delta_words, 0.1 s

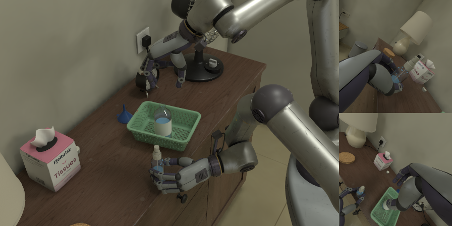R -22 632 906, 1 100 0, -99 1 17, 53, tips 17 17 137, 26 86 138, 6 86 138, -11 31 88. L -50 875 814, -88 24 42, 44 5 90, 31, tips 17 -26 137, 24 -72 138, 6 -74 138, -14 -73 134. Camera 933, -1 63 77, 100 2 0

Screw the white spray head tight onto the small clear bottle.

R right 0 open 1t500500500i499500500m500499500r500500500 L down 2 tipaway 0 close 15t501469491i498518494m500511496r500504499
